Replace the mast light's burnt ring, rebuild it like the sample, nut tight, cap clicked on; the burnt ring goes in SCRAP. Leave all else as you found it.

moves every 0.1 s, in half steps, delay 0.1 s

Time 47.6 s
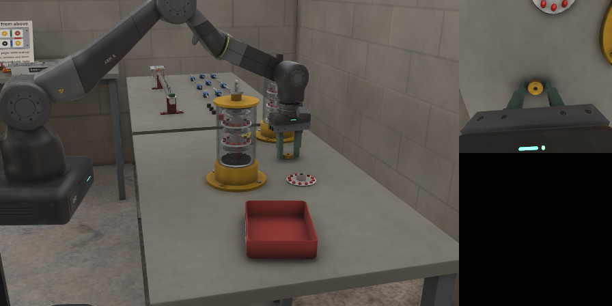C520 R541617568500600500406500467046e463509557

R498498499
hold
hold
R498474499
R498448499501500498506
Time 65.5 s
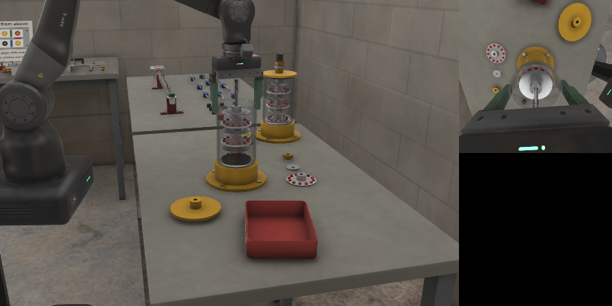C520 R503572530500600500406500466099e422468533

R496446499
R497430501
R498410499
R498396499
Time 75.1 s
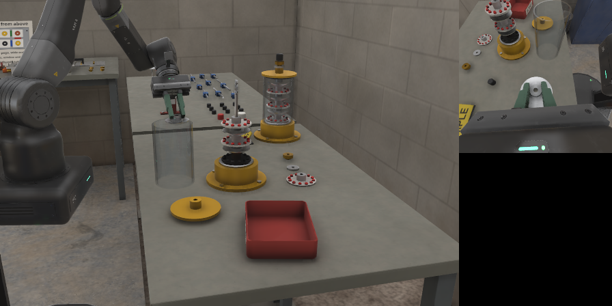C520 R460592579524570433406500467023e408476577

R488582511
R495562504
R497544501
R498530499501500498517
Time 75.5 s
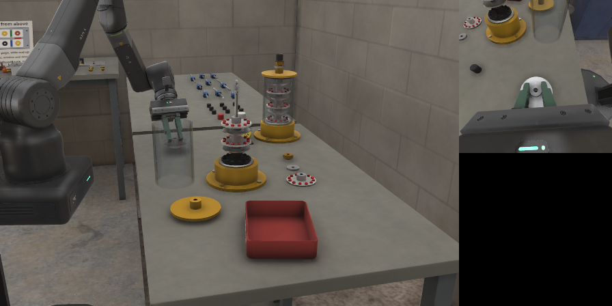C520 R458609581523570433406500467023e412487590

R498516499
hold
hold
hold
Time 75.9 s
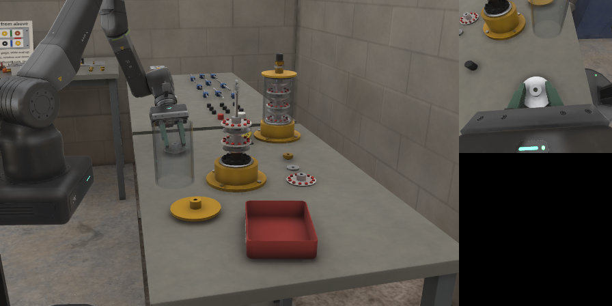C520 R458612581524570433406500467040e414490592

hold
R498476503
R498454506500500500494
R504444498
R517442485
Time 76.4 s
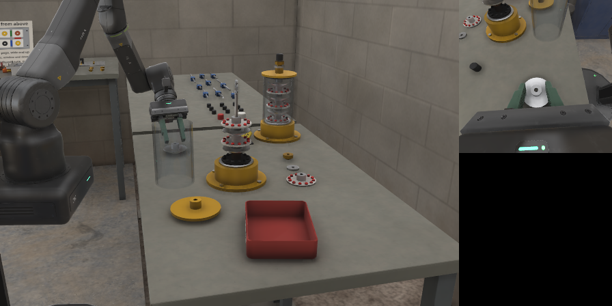C520 R458608582524571433406500467040e412486590

R535440468
R552440453
R561442442
R565444437
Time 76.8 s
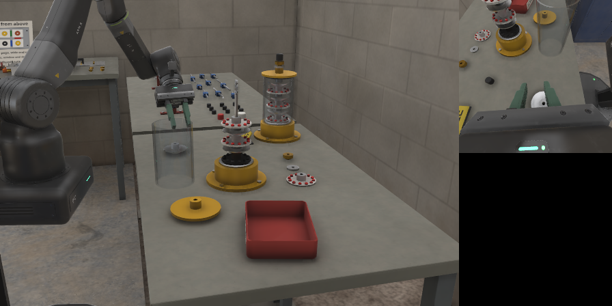C520 R465595576524571433406500467034e412479579

R563446436
R563446436
R563446436
R563446436
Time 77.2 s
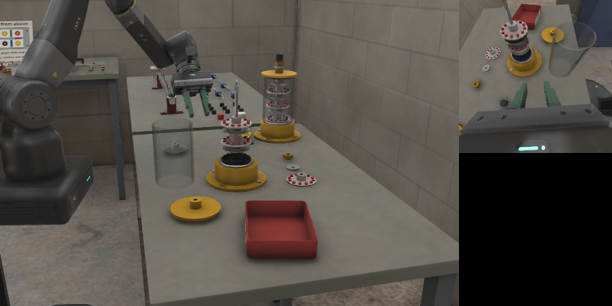C520 R478584564524571433406500467034e416473566

R562450433500498500500
R559456431
R551468433
R540482435
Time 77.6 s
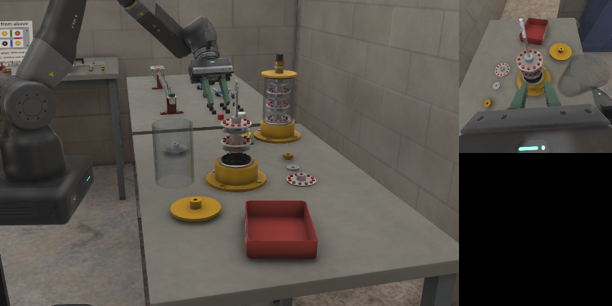C520 R492573549524571434406500466034e419470556

R531496437
R524508437
R517516449
R511522464
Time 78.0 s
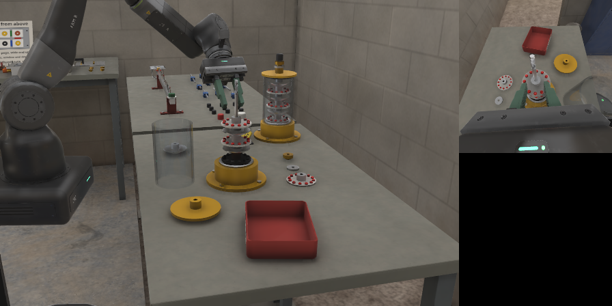C520 R501570535524571434406500466034e422470549

R504524479
R502524487
R500516493
hold
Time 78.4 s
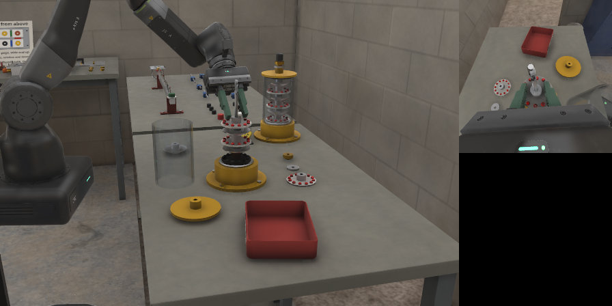C520 R504576528524571434406500466034e426472548

hold
R497498501500500500478
R498498499
hold
hold
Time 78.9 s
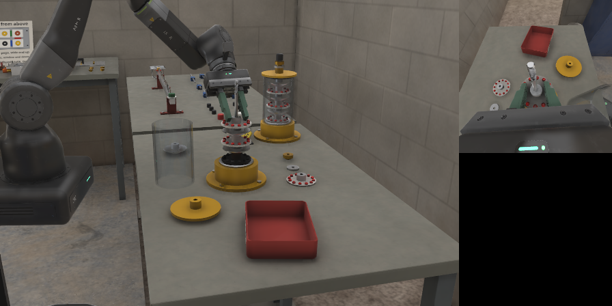C520 R504577528524571433406500466034e427473548

hold
hold
hold
hold
R498476499
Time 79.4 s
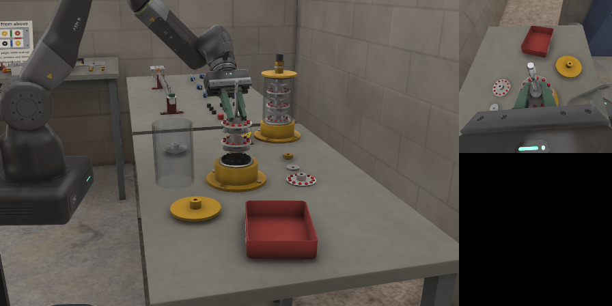C520 R504577528524571433406500466022e427473548

R498452499
R498424499
R498406499
R498398499
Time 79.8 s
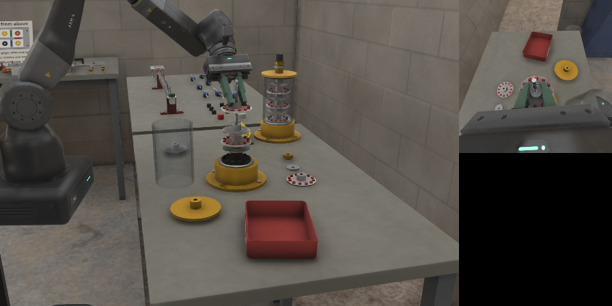C520 R504565528524571434406500466022e422469546

R497404501
R497418501
R497434505
R491450521
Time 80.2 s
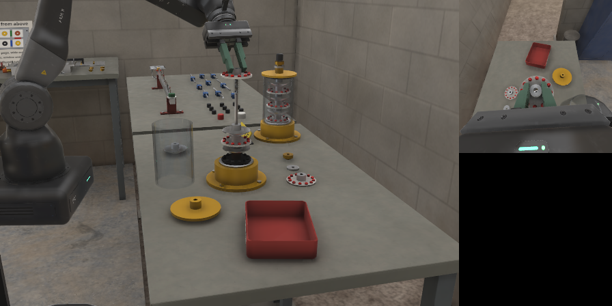C520 R504546528524571434406500466022e412465542

R483462541
R474478569
R467494588
R464512596
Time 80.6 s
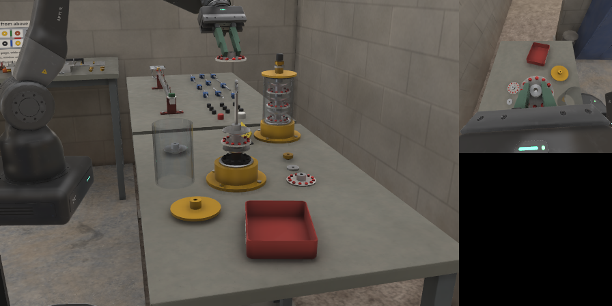C520 R501539537524571434406500466022e408464544

R465528594
R469548587
R472562577
R474576566
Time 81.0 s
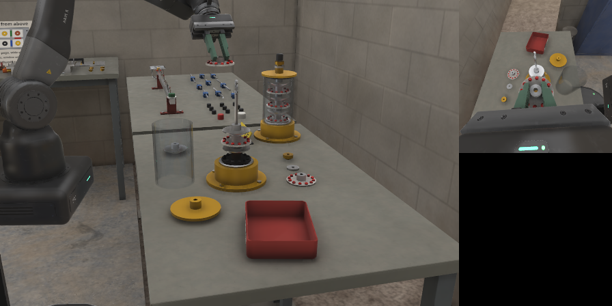C520 R493547560524570433406500466022e409466553

R476586559
R483592548
R486596541
R485600533
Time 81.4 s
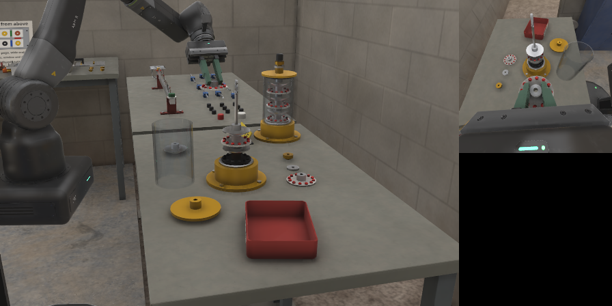C520 R489564572524570433406500466022e414472565

R486600529
R488600526
R490602522
R491602521
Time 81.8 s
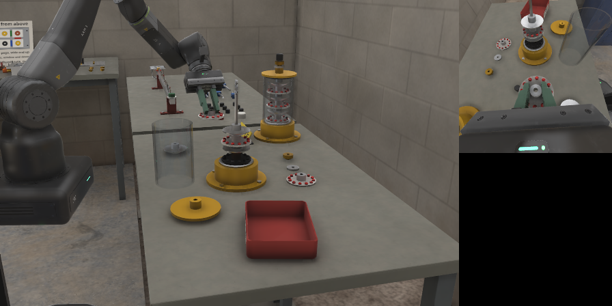C520 R486586579524570433406500466022e421481577

R491598518
R492580512
R497560505
R498542499
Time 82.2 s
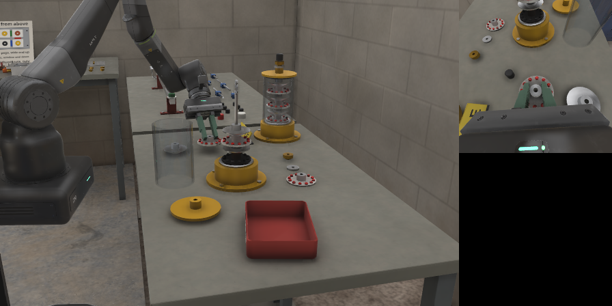C520 R484607583524570433406500466022e427493588

R499528497500500500511
R498514499
hold
hold
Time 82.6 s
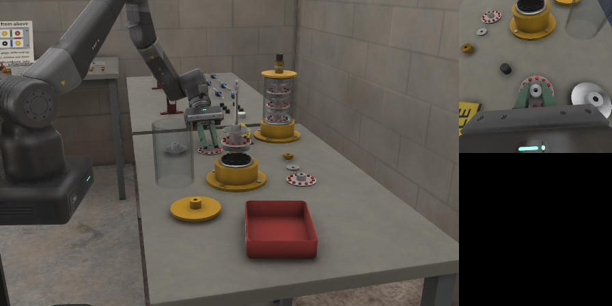C520 R485615583524570433406500466022e429498591

hold
hold
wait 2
R496476502
R497454505501500498506
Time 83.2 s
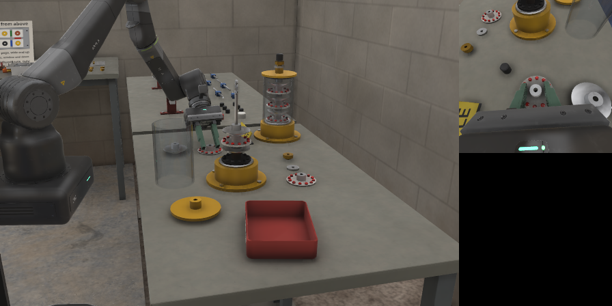C520 R484615583524571433406500466033e429498591

R498442496
R503440481
R514436457
R521434435
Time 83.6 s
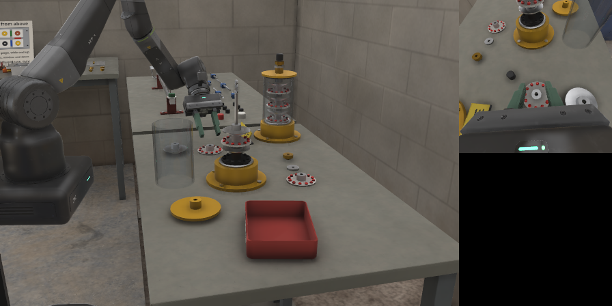C520 R485603582524571434406500466039e426491586

R524434423
R526436419
R527438418
R527440418
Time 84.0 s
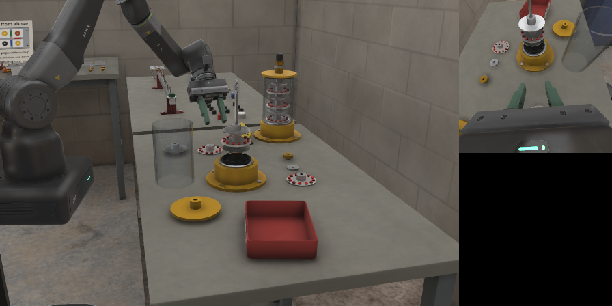C520 R490589567524571434406500466039e424480572

R526444416
R526450416
R525464421
R524478427
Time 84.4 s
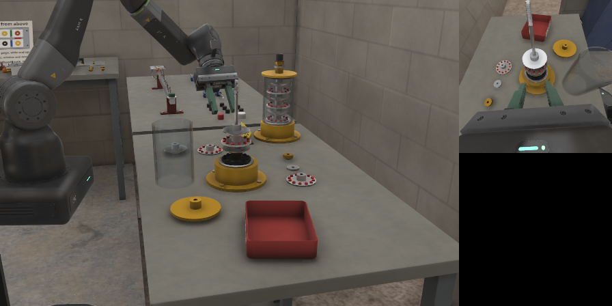C520 R496578551524571434406500466039e423473558

R523496431
R521508435
R517516449
R510520466
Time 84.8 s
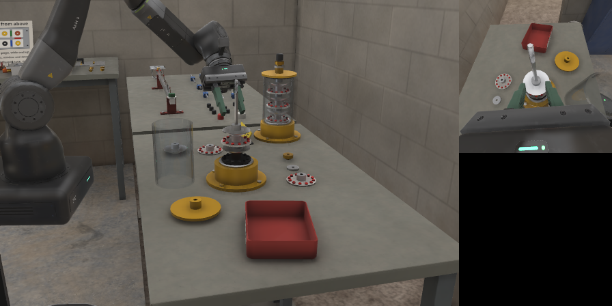C520 R501575535524571434406500466039e425472551

R504524479
R502524487500500500500
R500516493
R499504497
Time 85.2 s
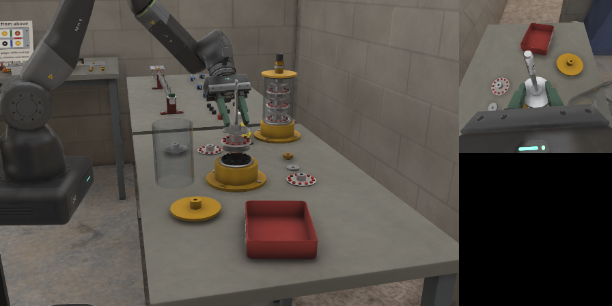C520 R504581528524571433406500466039e429474549

hold
R498498499500500500472
hold
hold
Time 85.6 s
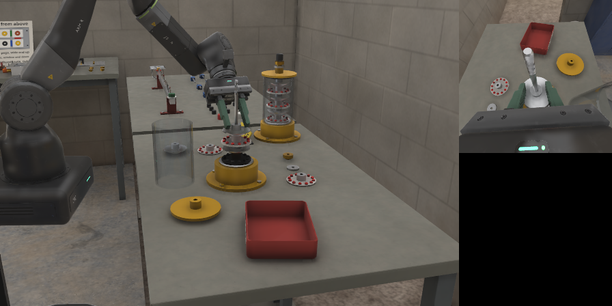C520 R504582528524571433406500466039e430474549

hold
hold
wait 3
R498476499
R498452499
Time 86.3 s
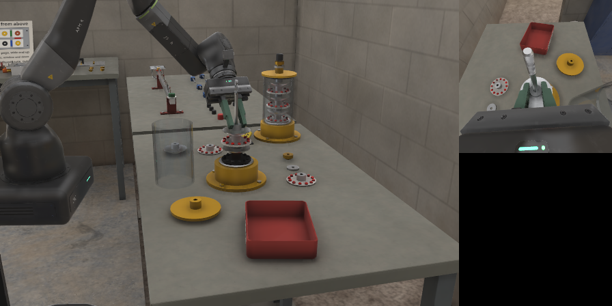C520 R504582528524571433406500466023e430474550

R498424499
R498404499
R497394501
R498394499
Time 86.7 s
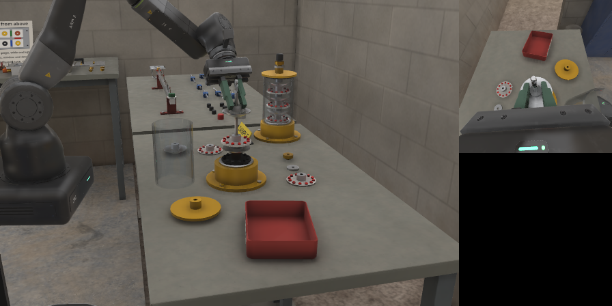C520 R504567528524571434406500466023e421469546

R498402499
R496416499
R492436502
R486452507
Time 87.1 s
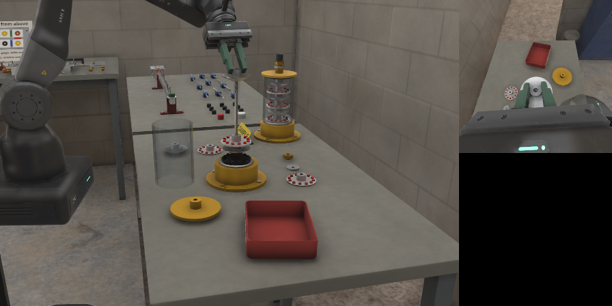C520 R504548528524571434406500466022e412464542

R465476520
R442498534
R424520544
R418536549
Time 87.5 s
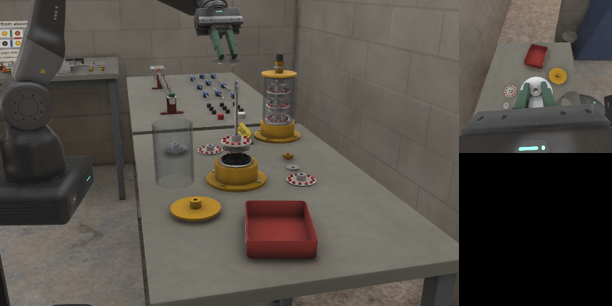C520 R496540532524571433406500466022e405462541

R417546551
R418552549
R420558546
R426566545
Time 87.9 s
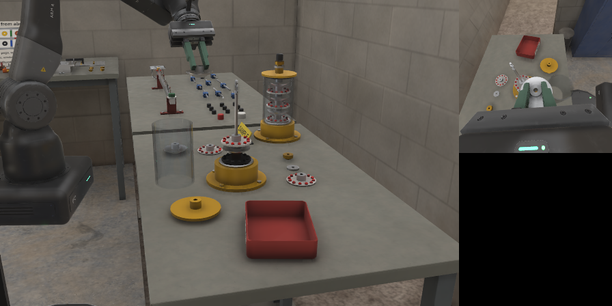C520 R479549544524570433406500466022e398461543

R434576538
R445586533
R460596524
R476602515
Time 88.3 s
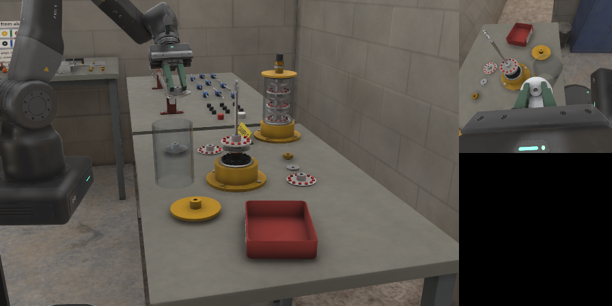C520 R464566553524570433406500466022e398462550

R490606505
R496608499
R499606497
R501600498
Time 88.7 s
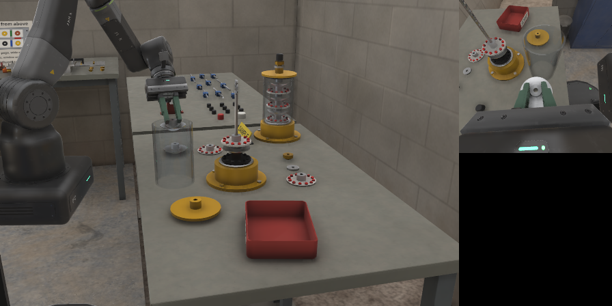C520 R461589555524570433406500466022e409470566

R498582499
R498562499
R498542499
R499528497500500500517
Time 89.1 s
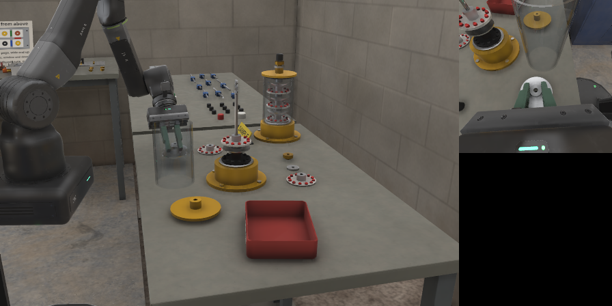C520 R461608555524570433406500466022e420481578

R499514497
hold
R498500499
hold
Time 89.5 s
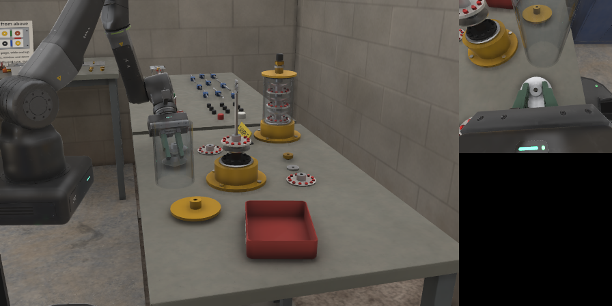C520 R461612554524570433406500466026e422485581

hold
hold
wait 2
R498476503
R498454506501500498494
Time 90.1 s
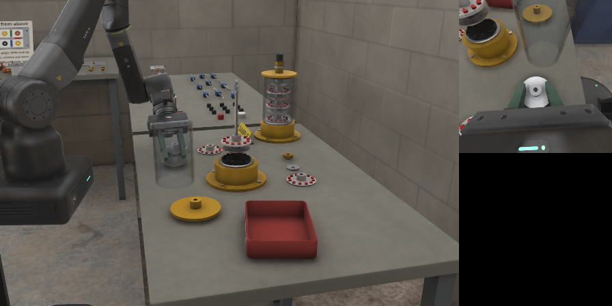C520 R461612555524570433406499466039e422485581

R508444503
R525442497500500500500
R551442488
R574442479
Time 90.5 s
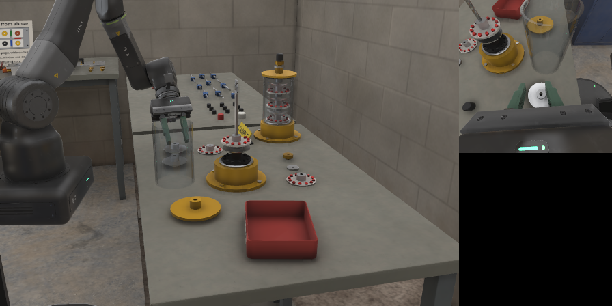C520 R465600555524571434406500466039e417477573

R585444472
R589448470
R589452465
R586456460
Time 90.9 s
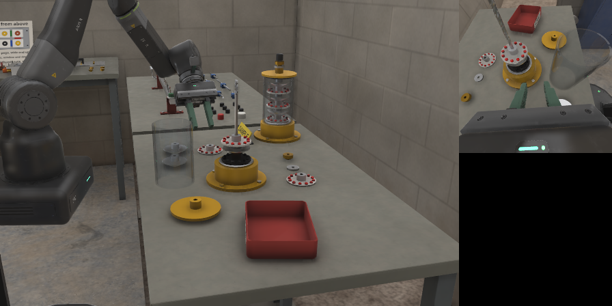C520 R484588549523571433406500467033e420474563

R573466454
R557478449
R543494442
R530506436
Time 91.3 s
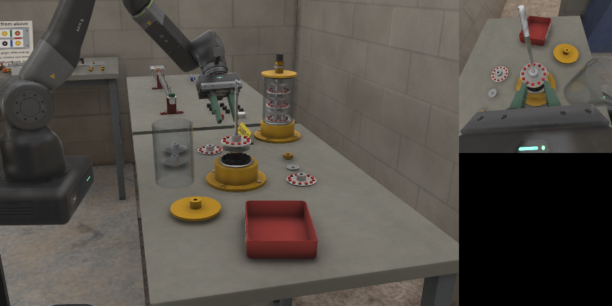C520 R499582539523571433406500467033e426474556

R519516448
R511522464
R505526477
R503524485
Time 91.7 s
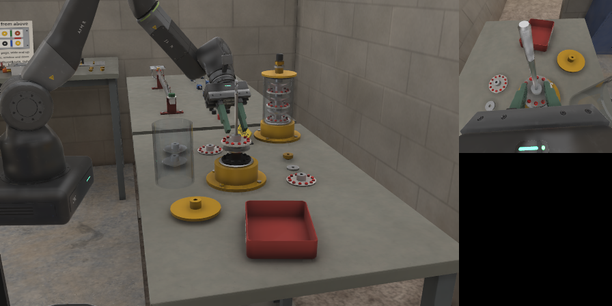C520 R503585529524571433406500466033e431476551

R500516493
hold
hold
R498498499500500500478
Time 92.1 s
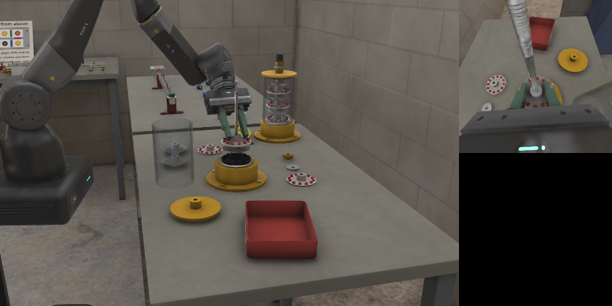C520 R504589528524571433406500466033e434478551

R498498499
hold
hold
hold
R498498499
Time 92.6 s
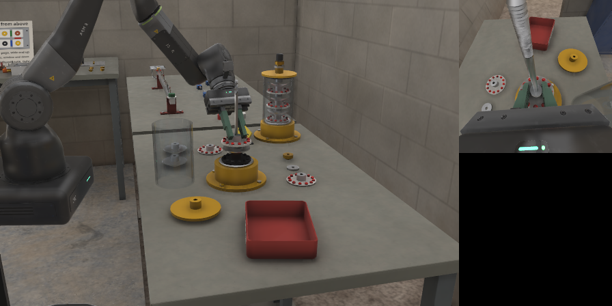C520 R504589528524571433406500466023e434478551

hold
hold
R498476499
R498452499
R498426499
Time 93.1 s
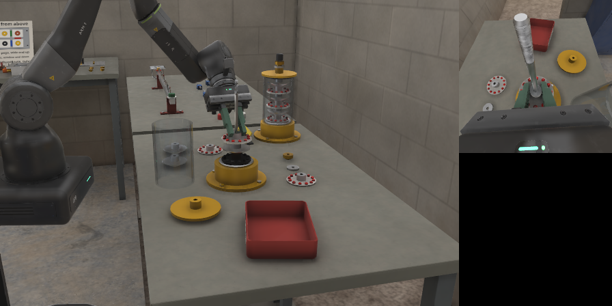C520 R504587528523571433406500466023e433477551

R498406499
R498394499
R498392499
R498396499
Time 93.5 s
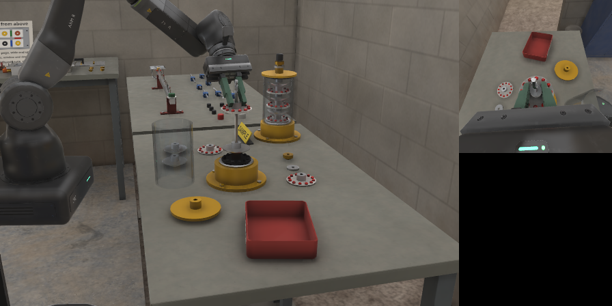C520 R504565528524571434406500466023e422469546

R498402499
R500418500
R501434503
R509450520
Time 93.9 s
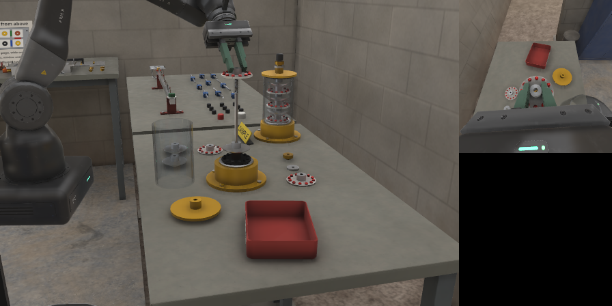C520 R504545528524571433406500466023e412465542

R520464539
R530482557
R536500566
R533532562
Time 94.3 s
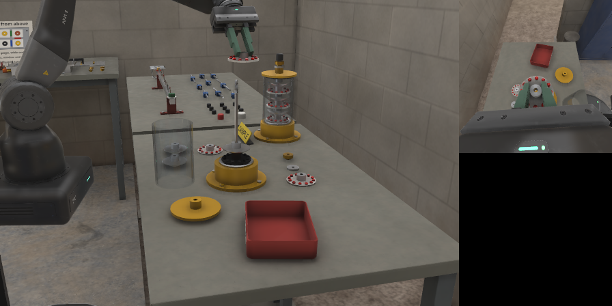C520 R509539538524571433406500466023e414466545

R529560555
R524582544
R518594535
R511602526
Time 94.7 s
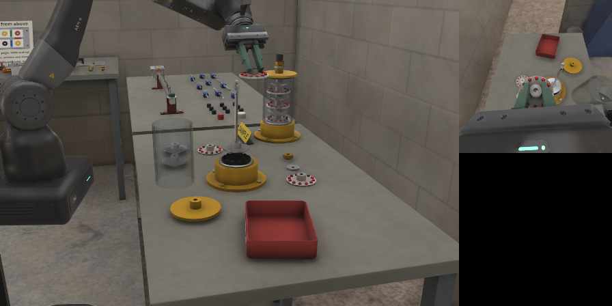C520 R516554549524570433406500467023e425473554

R510602521
R508602517
R505604515
R506604513
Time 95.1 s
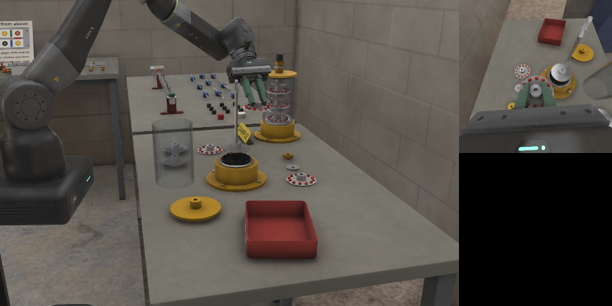C520 R518577554524570433406500467023e435482562

R507604512
R505604510
R503598509
R503580507
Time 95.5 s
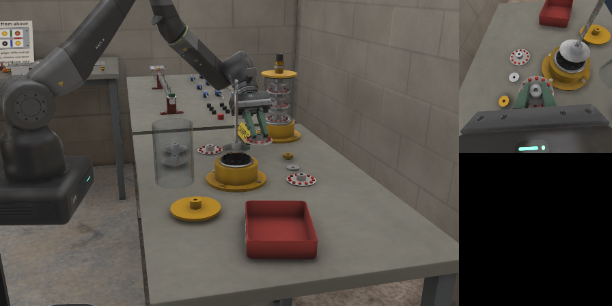C520 R520598557524570433406500467023e445494569

R501560503
R498542499
R497528498500500500510
R498514499
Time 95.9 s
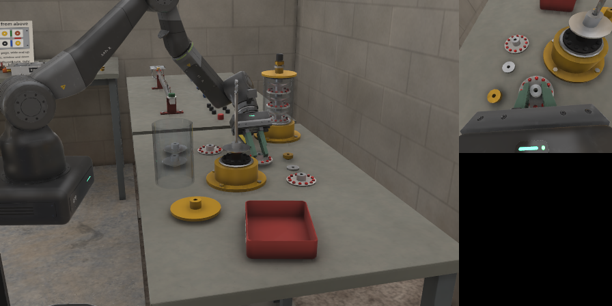C520 R520613558524570433406500467023e450503573

hold
hold
hold
hold
R496476502
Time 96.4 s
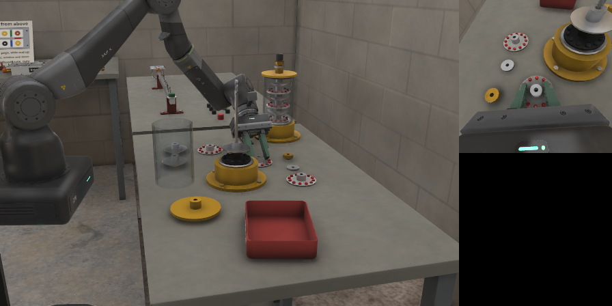C520 R520615558524570433406500467033e451505574

R494454506503500499507
R483440501
R470438490500500500500
R453436474
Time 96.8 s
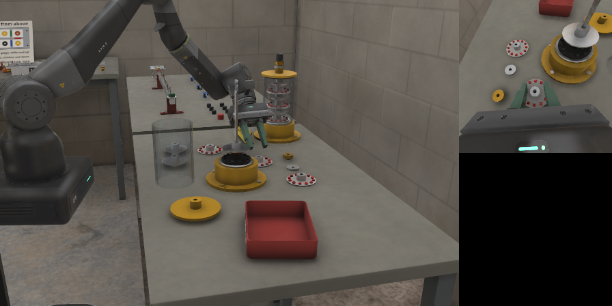C520 R519606559524571434406500466033e447499572

R441434459
R434436448
R437444440
R453458436
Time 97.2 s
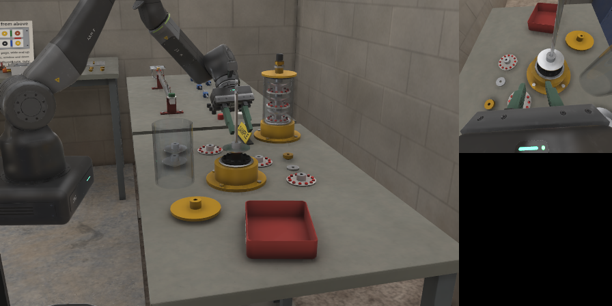C520 R505591549524571434406500466040e436484565

R473474435
R496492433
R512506434
R515516448
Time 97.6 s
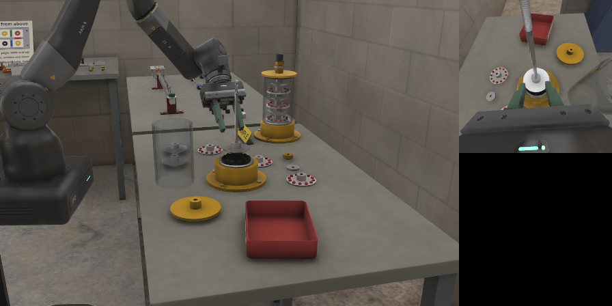C520 R501587535524571434406500466040e430477555

R510522463
R505526477
R504524486
R502514494
